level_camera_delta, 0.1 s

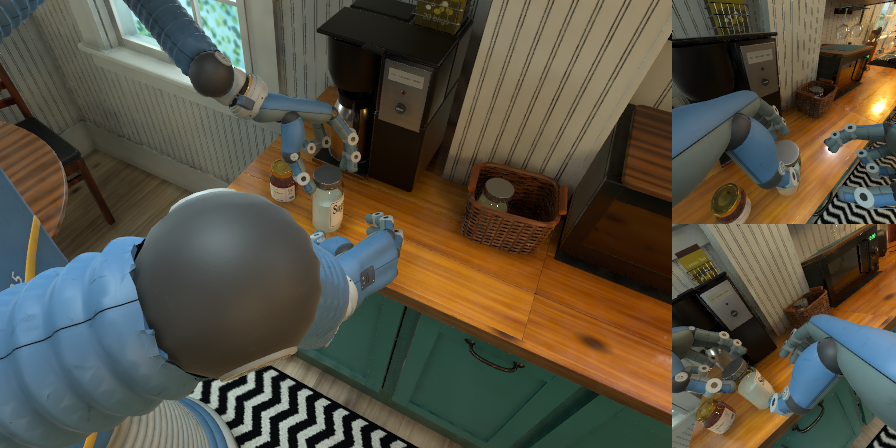R 46 729 604, -24 53 81, 96 0 28, 89, tips 27 17 198, 42 133 199, 11 133 199, -18 65 106. L 4 682 735, 35 87 -34, -79 8 -61, 81, tips 27 -22 198, 42 -128 199, 11 -128 199, -18 -65 106. Camera 1768, 2 76 65, 100 -3 0

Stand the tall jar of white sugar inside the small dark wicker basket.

R513489463500499500501t500500500i500500500m500500500r500500500 L498503501486484492501t500500500i500500500m500501500r500500500
